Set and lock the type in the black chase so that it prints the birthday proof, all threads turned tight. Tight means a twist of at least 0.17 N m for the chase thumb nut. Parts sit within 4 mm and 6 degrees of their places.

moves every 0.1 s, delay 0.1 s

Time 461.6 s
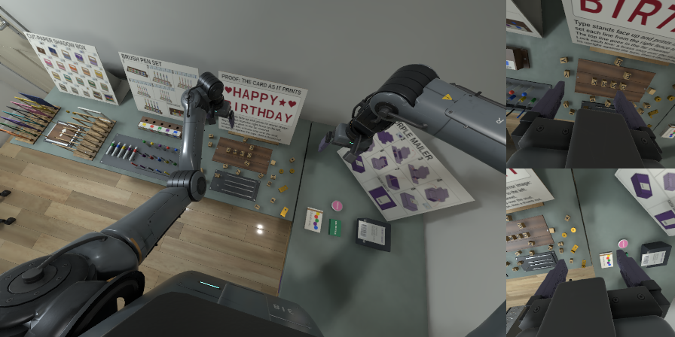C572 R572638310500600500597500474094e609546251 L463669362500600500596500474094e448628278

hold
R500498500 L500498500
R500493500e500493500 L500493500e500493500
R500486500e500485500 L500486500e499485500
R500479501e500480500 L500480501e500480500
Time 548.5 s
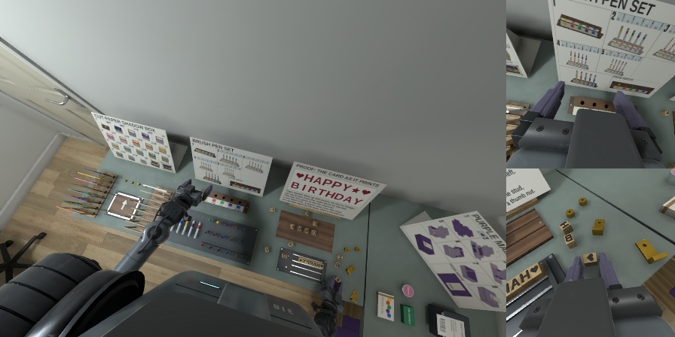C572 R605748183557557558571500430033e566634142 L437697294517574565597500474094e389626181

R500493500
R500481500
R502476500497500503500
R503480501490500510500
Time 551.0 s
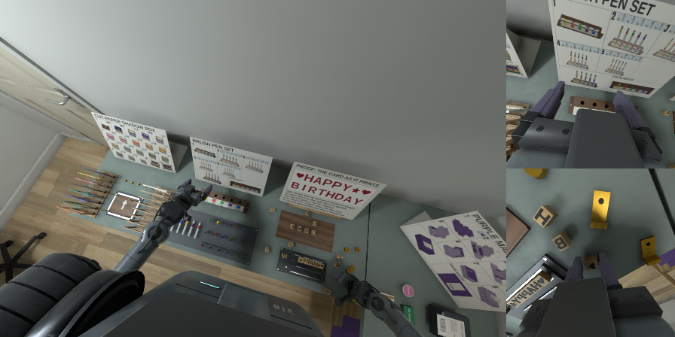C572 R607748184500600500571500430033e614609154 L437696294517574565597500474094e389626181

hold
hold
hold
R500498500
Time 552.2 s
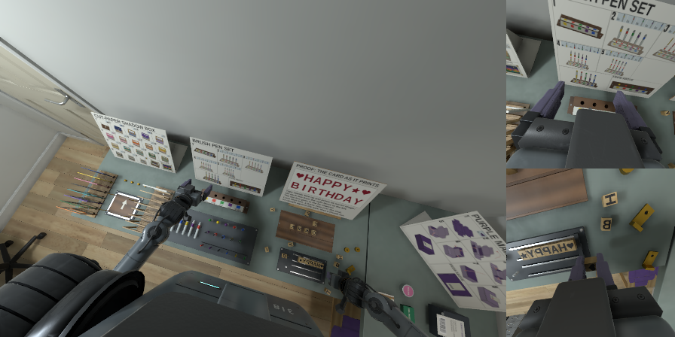C572 R591736191500600500598500481023e620601156 L437697294517574565597500474094e389626181

R458499519500453500500
R458501518500453500500
R458502518500453500500
R459503519500454500500
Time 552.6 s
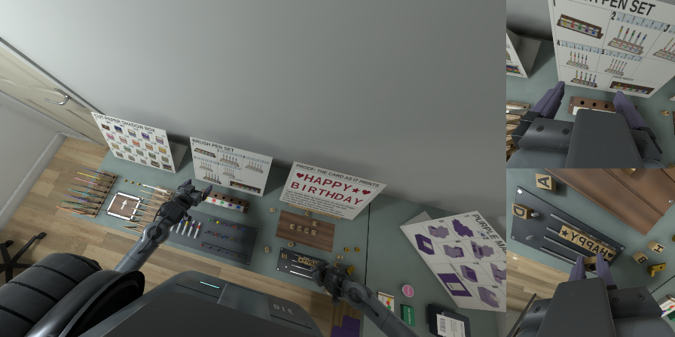C572 R573735199500600500586500550023e616610159 L437696294517574565597500474094e389626181

R462505518500456500500
R465506515499460500500
R473504511500469500500
R481503508500479500500
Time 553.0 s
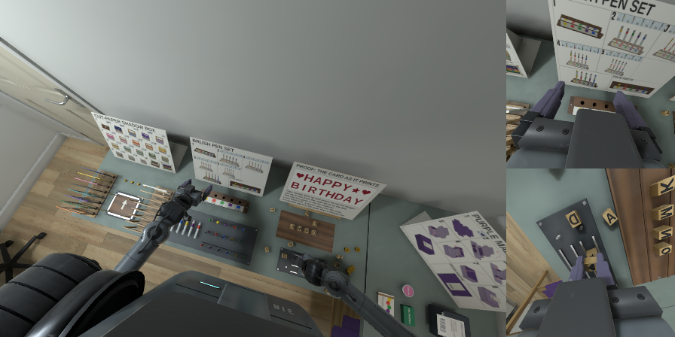C572 R556737206500600500539500592023e611621166 L437696294517574565597500474094e389626181

R491509504500489500500
R497515502
R500513500
R500508499
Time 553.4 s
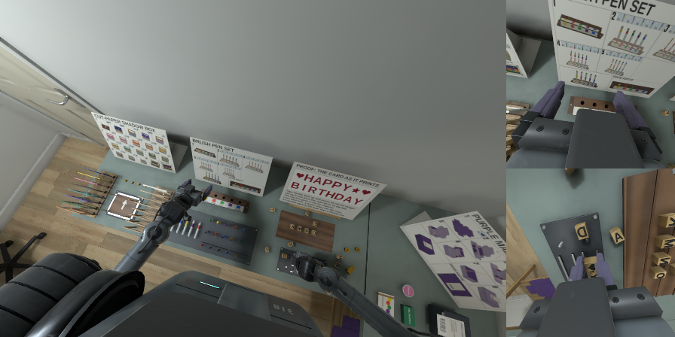C572 R553741208500600500526500597023e607625169 L437696294517574565597500474094e389626181

R501504500
hold
R500500500
hold
hold
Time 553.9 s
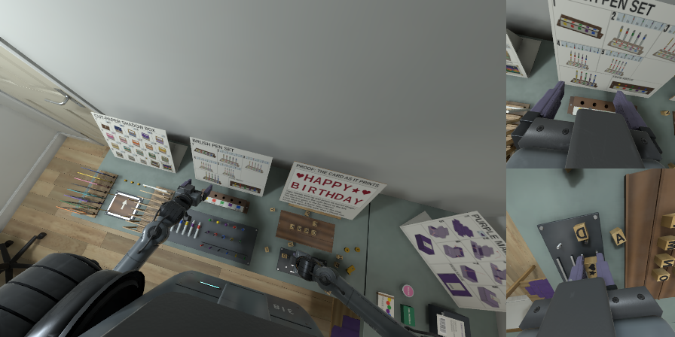C572 R553744208500600500526500597023e606626170 L437697294517574565597500474094e389626181

hold
R500501500500499503500
R500501499501499505500
R501501499501500504500
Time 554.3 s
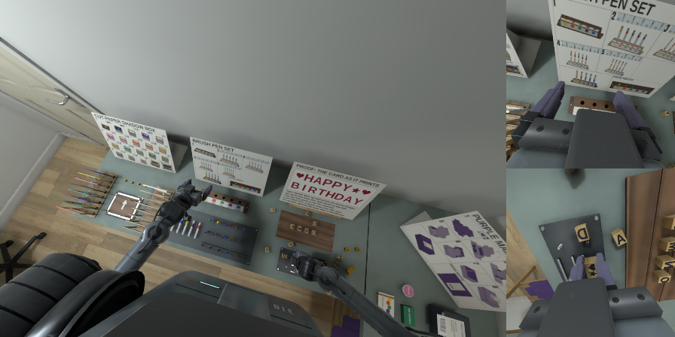C572 R553744208497600501525500597023e607626170 L437696294517574565597500474094e389626181

R500502499
R500505500
R500506500
R503505499
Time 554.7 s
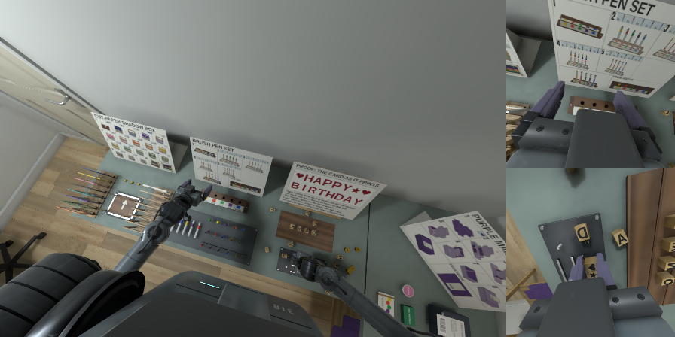C572 R553745207495600501525500597023e607626169 L437697294517574565597500474094e389626181

R506503499e503499504
R505502499
hold
hold
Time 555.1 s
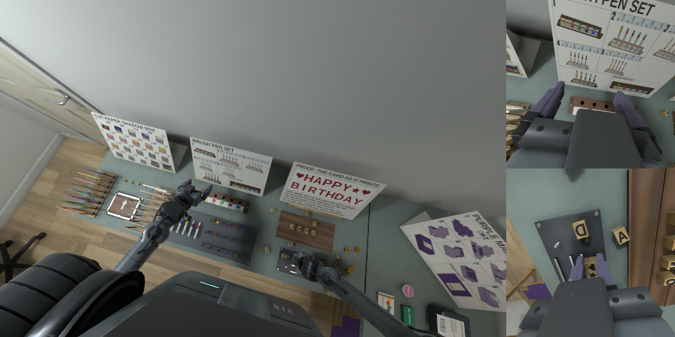C572 R556747207495600501526500597023e609626171 L439697295518574565597500474094e390627182

hold
R501501499500500499510
hold
hold
hold
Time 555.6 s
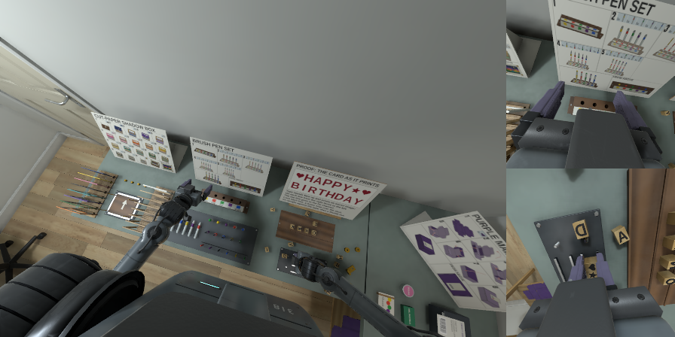C572 R556747207495600502526500597025e609626171 L439697295518574565597500474094e390627182

R500498501
R500489501
R503480500
R515483497500502500500
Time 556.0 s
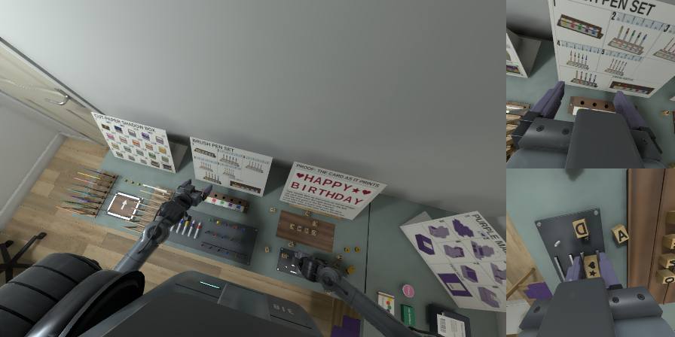C572 R557745207496600501526500597033e610625170 L439697295518574565597500474094e390627182

R530490495499504500500
R546493493499505499500
R557494492499507499500
R563496491500508499500
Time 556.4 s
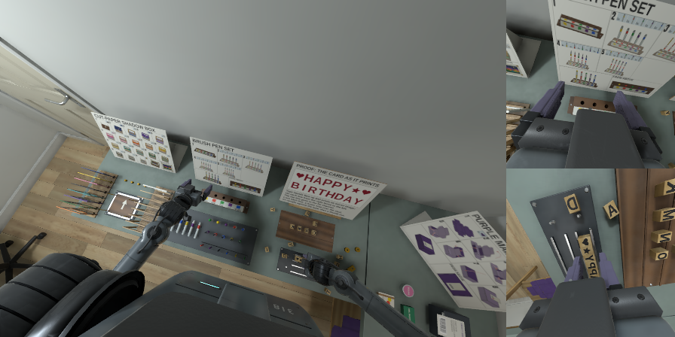C572 R569739205496600501530500595033e617616169 L439697295518574565596500474094e390627182

R563499490500507498500
R562504490499507498500
R560507492499507499500
R547506493500506499500
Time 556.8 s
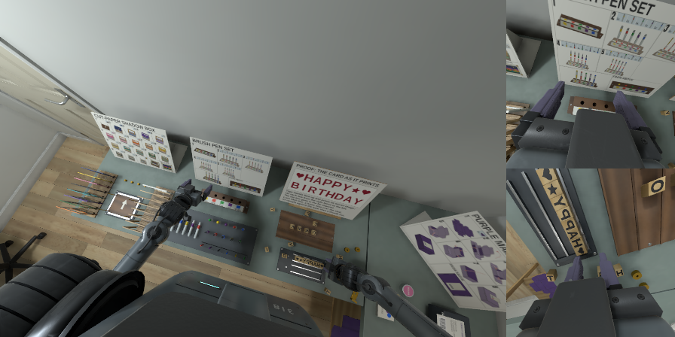C572 R597739201499600500541500591033e625605168 L439697294518574565596500474094e390627182

R531504495500504499500
R514505498
R504507500
R499507500
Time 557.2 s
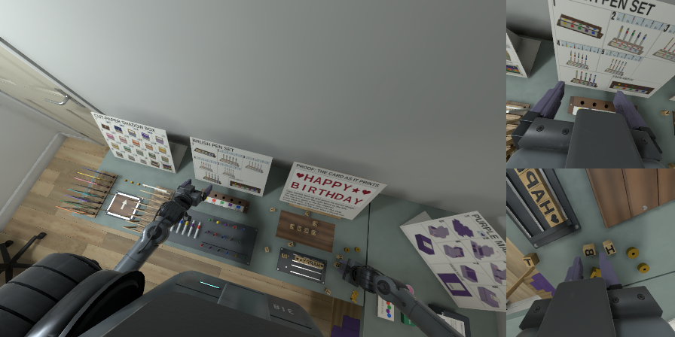C572 R612741199500600500547500588033e626603168 L439697295518574565597500474094e390627182

R499506500
R500503500
hold
hold
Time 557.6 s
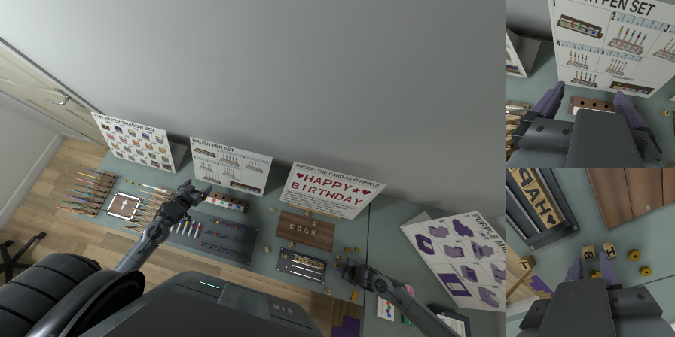C572 R611744199500600500547500588033e625605169 L439697295518574565597500474094e390627182

hold
R496501501500499500500
R492503502500498500500
R493507502500498500500
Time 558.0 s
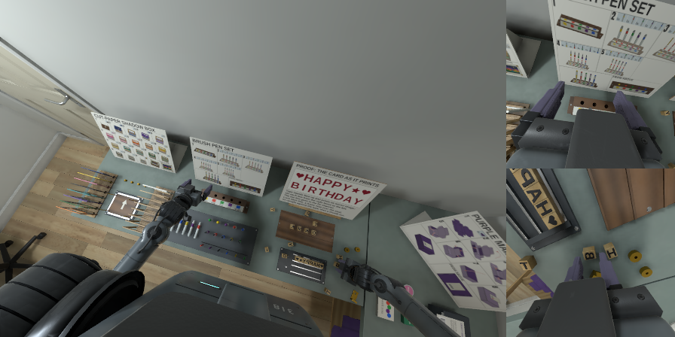C572 R610744199500600500546500589033e624606169 L439697295518574565597500474094e390627182

R497510500
R500510500
R500508500500500500484
hold
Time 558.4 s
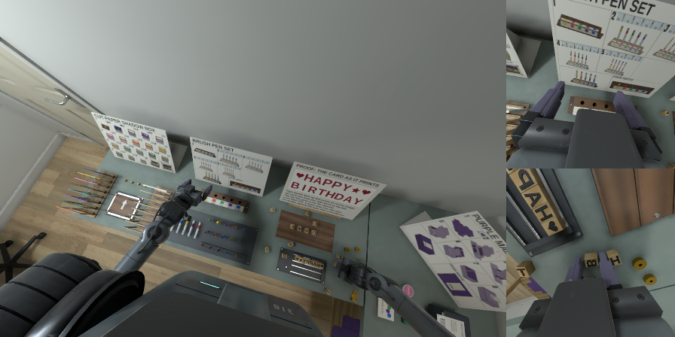C572 R609748200500600500545500589033e622609169 L439697295518574565597500474094e390627182

hold
hold
hold
hold
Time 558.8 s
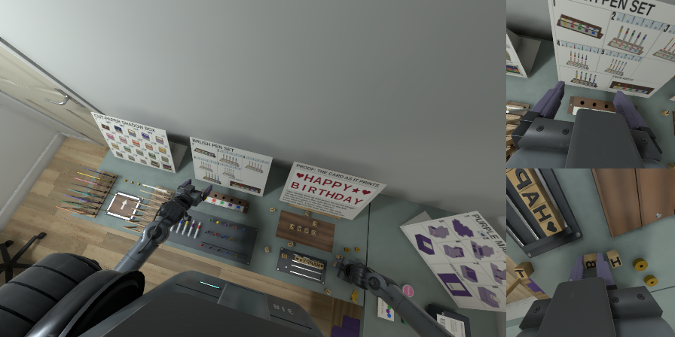C572 R609749200500600500545500589023e622610169 L439697295518574565597500474094e390627182

R500498500
R500488500500500500491
R499477500
R492474496500498500500
R481479490500496500500
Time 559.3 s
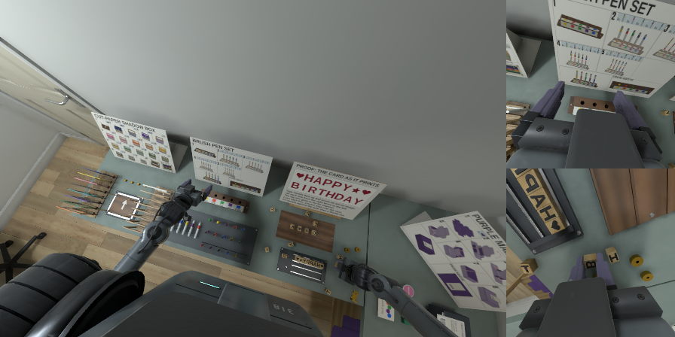C572 R609743200500600500545500589023e624605168 L439697295518574565596500474094e390627182

R470488485500493500500
R464495482500491500500
R461500481500491500500
R462503481500492500500
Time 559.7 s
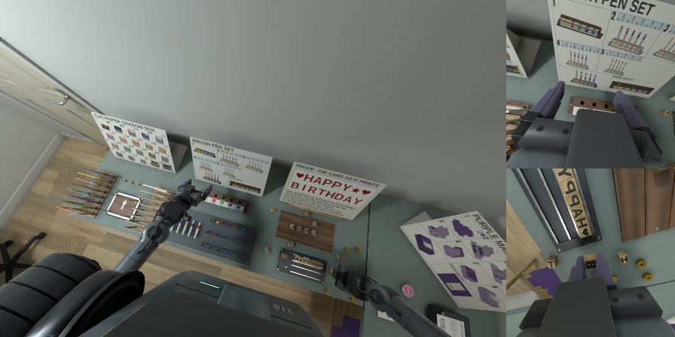C572 R597737194500600500536500593023e626601166 L439697295518574565597500474094e390627182

R470502485500494500500
R481502491500496500500
R491508496
R498515499500499500500
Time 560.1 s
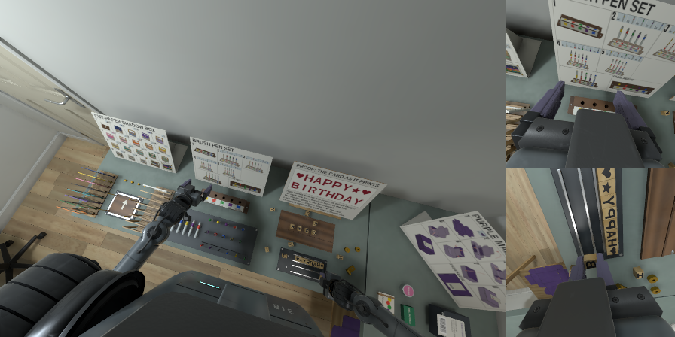C572 R584738187500600500527500596023e623605163 L439697295518574565597500474094e390627182

R500514500
R500509500
R500504500
hold
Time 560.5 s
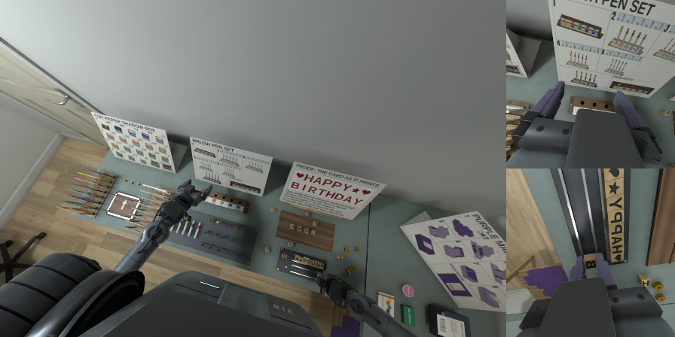C572 R584743187500600500526500597023e620609163 L439697295518574565597500474094e390627182

hold
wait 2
R500502499
R500503499500500499500
R499505500
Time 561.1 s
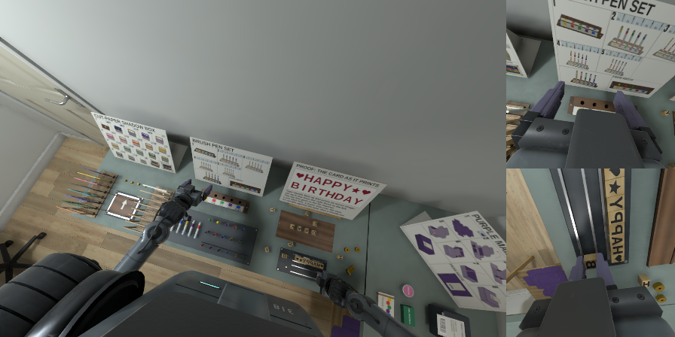C572 R584744187500600500526500597023e620609163 L439697295518574565597500474094e390627182

R500506500
R503505499
R506503498
R505502499
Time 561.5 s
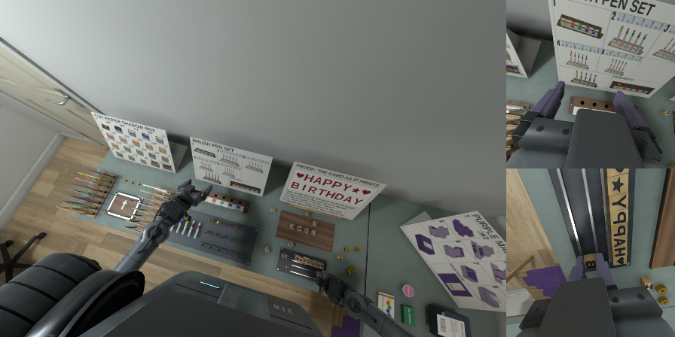C572 R584746187501600500526500597023e619611163 L439697295518574565597500474094e390627182

hold
hold
R502500500500500499510
hold
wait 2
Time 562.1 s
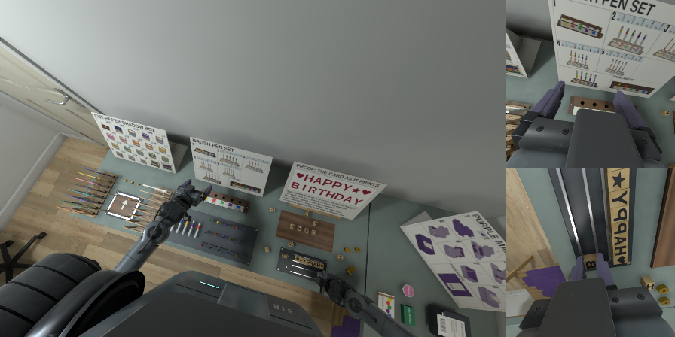C572 R585747186501600500526500597023e619611163 L439697295518574565597500474094e390627182

hold
R501500500
R500498500
R500490500
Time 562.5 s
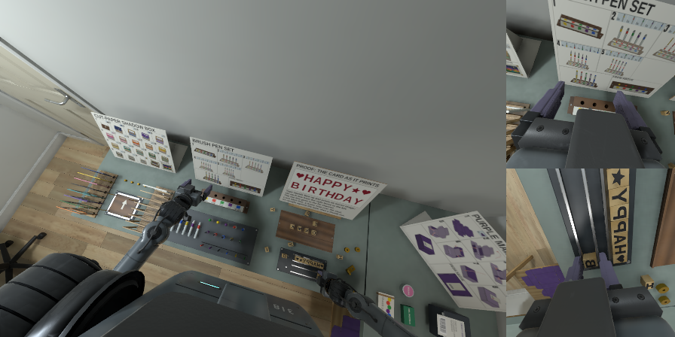C572 R585746186501600500526500597033e619611163 L439697295518574565597500474094e390627182

R498482501
R488485505500498500500
R474491511500495500500
R459494518500492501500
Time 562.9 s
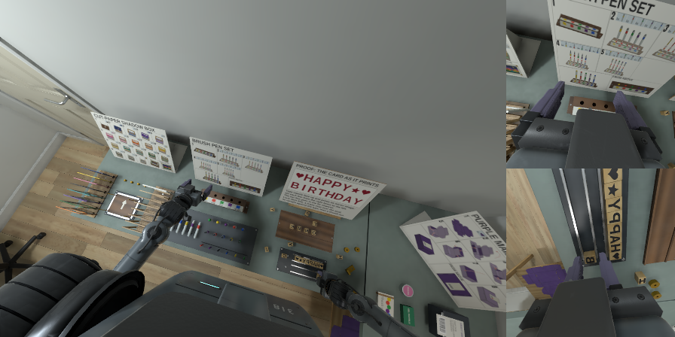C572 R583741187501600500525500597033e621608163 L439697295518574565597500474094e390627182

R451494523500490500500e488522508
R447495525500490500500
R447497525500490500500
R448499524500490500500
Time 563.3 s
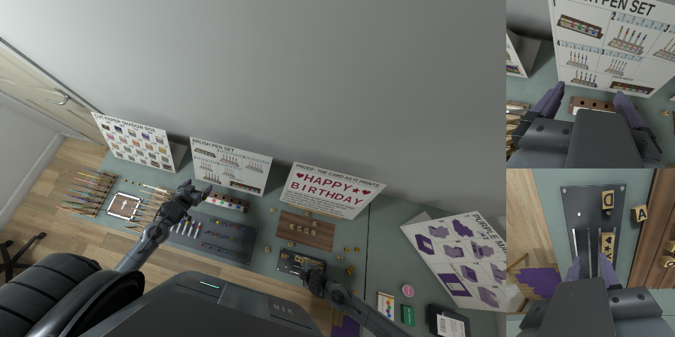C572 R561738196501600500511500599033e614617165 L437696294517574565597500474094e389626181

R447500524500490501500
R447502525500490501500
R448504524500490500500
R450506523500490500500
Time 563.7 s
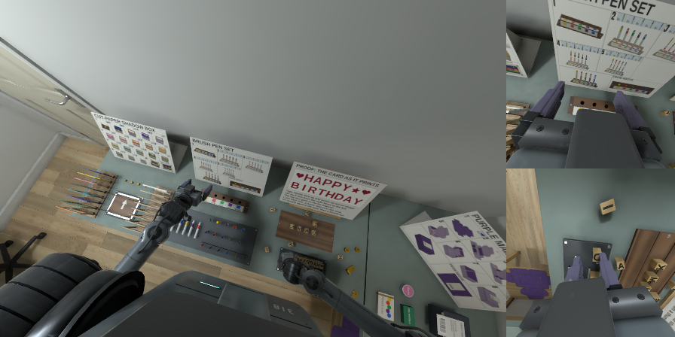C572 R535738208500600500493500600033e602631171 L437696294517574565597500474094e389626181

R455506520500491500500
R466504516500494500500
R477503511500496500500
R489504505
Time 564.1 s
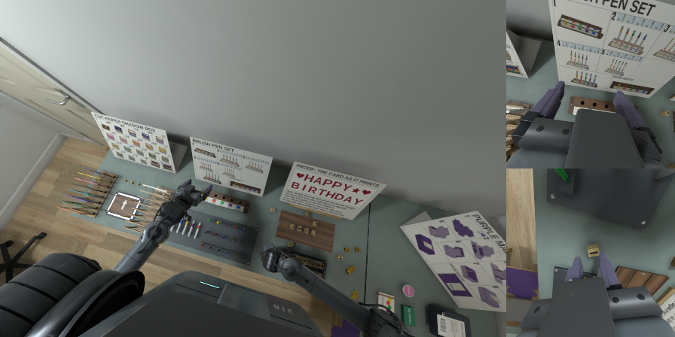C572 R517741216500600500482500598033e588641179 L437696294517574565597500474094e389626181

R497506502
R500507500
R500506500
hold
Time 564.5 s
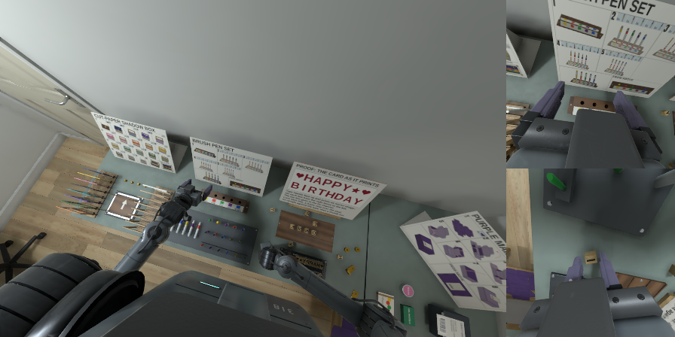C572 R515743217500600500481500598033e585643181 L437696294517574565597500474094e389626181

hold
hold
hold
R500507500500499500500
R500513500
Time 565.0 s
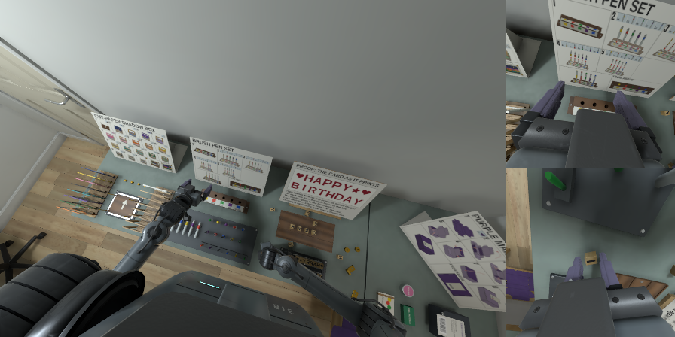C572 R516744217500600501481500598033e585643181 L437696294517574565597500474094e389626181

R499512500500499500500
R499508499500499501484
R500504500
hold
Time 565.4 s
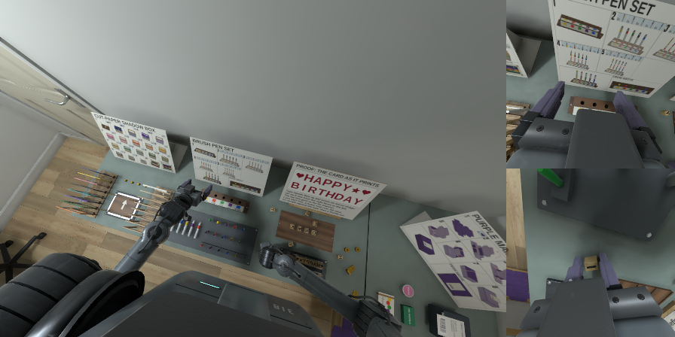C572 R515748217500600500479500598033e583644183 L437696294517574565597500474094e389626181

hold
hold
hold
R500498500500500499491
R500487500
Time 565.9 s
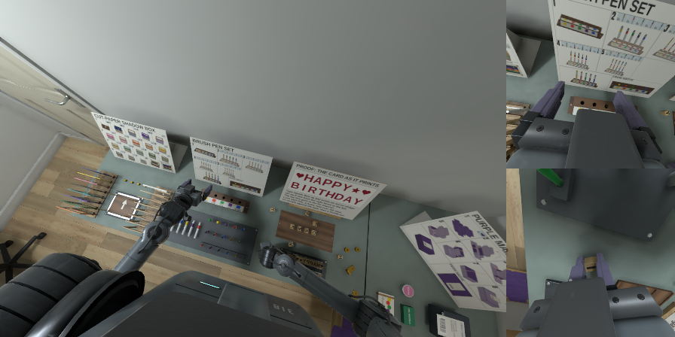C572 R515749217500600501479499598023e583644183 L437696294517574565597500474094e389626181

R502477499
R514474493499503500500
R528477486499507500500
R543484479500509500500
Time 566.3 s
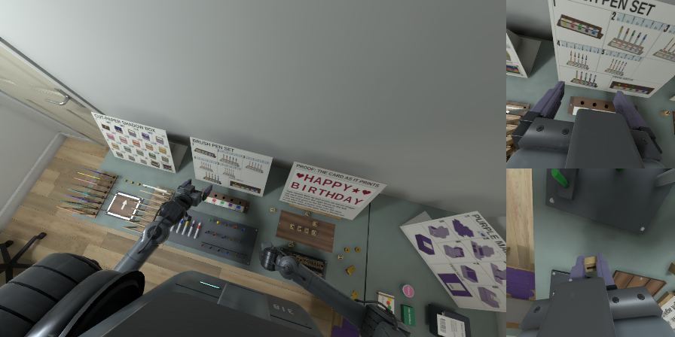C572 R518740216500600500481500598023e588641179 L437696294517574565597500474094e389626181

R553491475500511500500
R557495473500513500500
R557498472500513500500
R557501472500513500500
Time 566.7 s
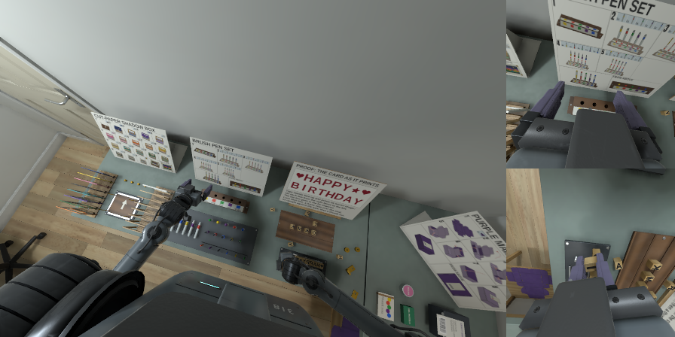C572 R536735207500600500495500600023e603629169 L437696294517574565597500474094e389626181

R557503473501512500500
R553505475500511500500
R548506477500511500500
R537504482500509500500
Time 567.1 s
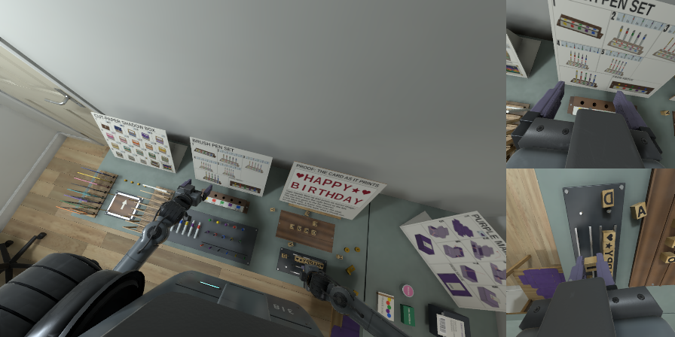C572 R564736194500600500516500599023e615614163 L437697294517574565597500474094e388626181

R526503487500506500500
R513509494
R504515498e496509503
R499514500
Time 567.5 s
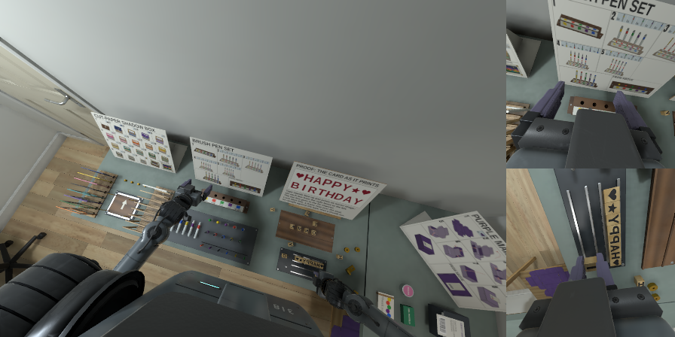C572 R576739188500600500526500597023e618608162 L437697294517574565597500474094e389626181

R500509501
R500504500
hold
R500500500
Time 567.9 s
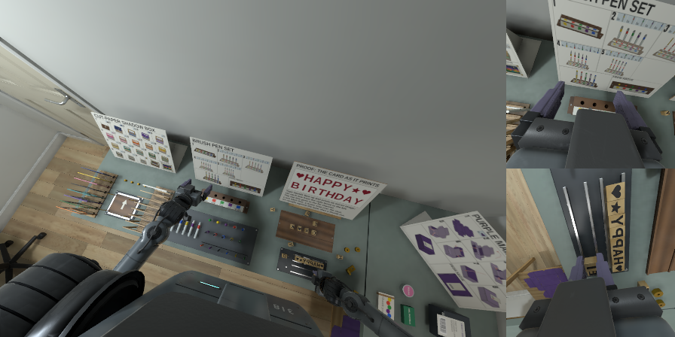C572 R578744188500600500526500597023e619612163 L439697295518574565597500474094e390627182

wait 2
R500502500
R500504499
R500505500
R501506500
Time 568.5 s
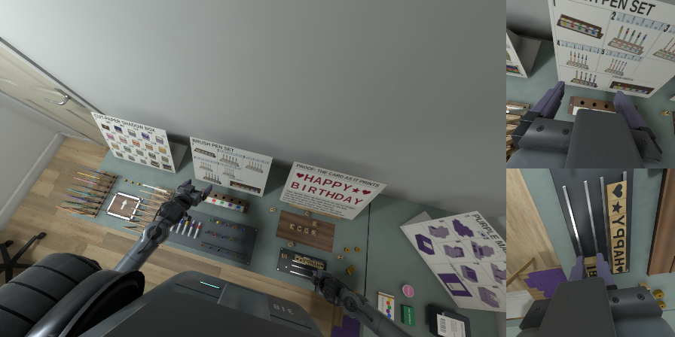C572 R578745188500600500526500597023e618612163 L439697295518574565597500474094e390627182

R503505499
R506503499
R505502499
hold
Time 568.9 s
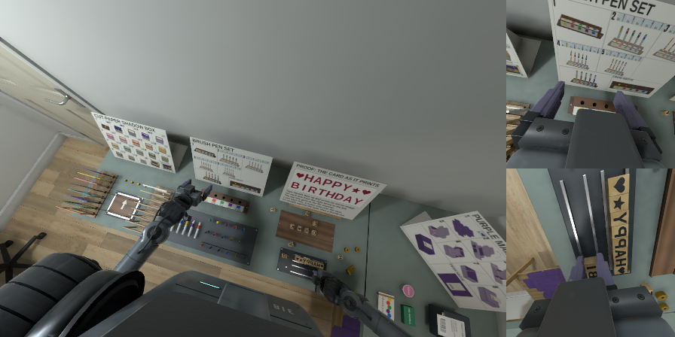C572 R579747188499600500526500597023e617613163 L439697295518574565597500474094e390627182

hold
hold
R503500499500500499510
hold
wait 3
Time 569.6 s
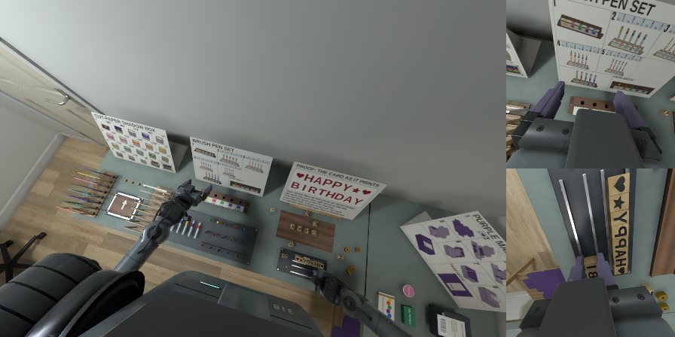C572 R580747188500600500526500597032e617613163 L439697295518574565597500474094e390627182

hold
R499494500
R499484500
R500481508500501501500
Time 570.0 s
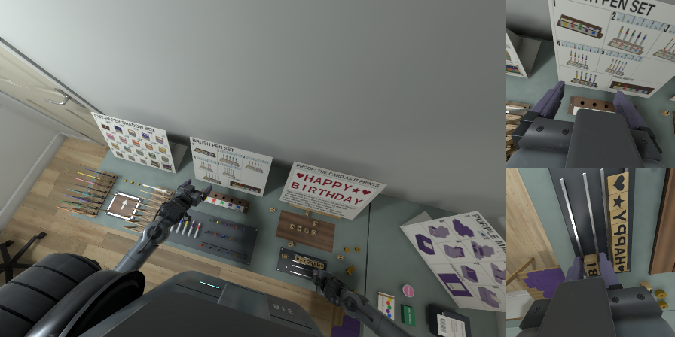C572 R580745188500600500526500597033e618612163 L439697295518574565597500474094e390627182

R499487522501502502500
R498493538502503503500
R497494551502504505500
R497493559502505506500
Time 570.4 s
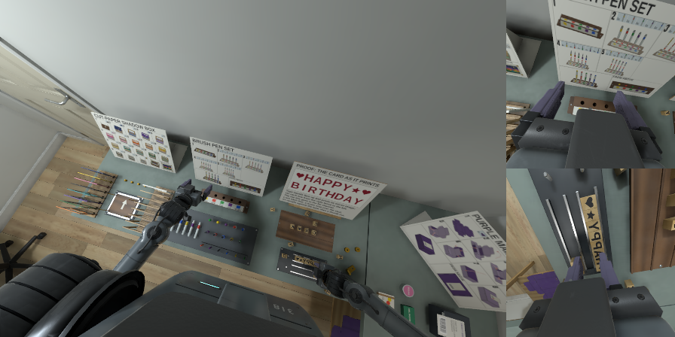C572 R579740197498600502529499596033e621610165 L439697295518574565597500474094e390627182

R496494561502505505500
R496497560502505505500
R496499560502505506500
R497500560502505506500
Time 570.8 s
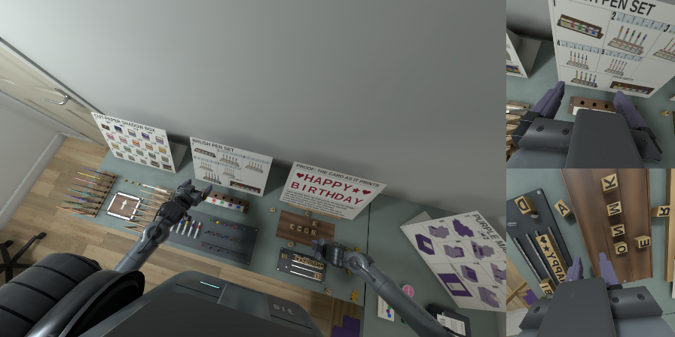C572 R578737223490599506536499593033e619616173 L439697295517574565597500474094e390627182

R497502560502505505500
R496504558502504505500
R496505554502504505500
R498505545501504504500
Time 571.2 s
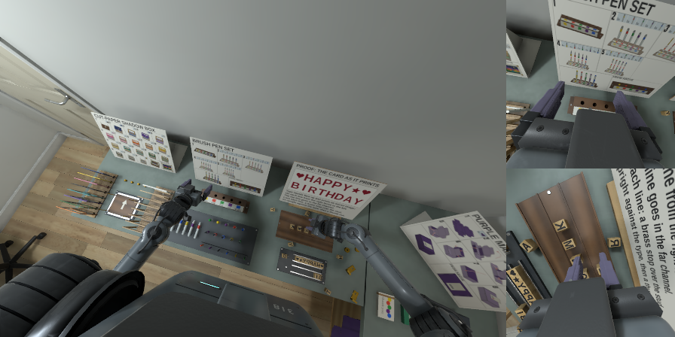C572 R576739252481598510543499590033e613626186 L439697295517574565597500474094e390627182

R498503533501503503500
R499503520501501502500
R500506508
R500507501
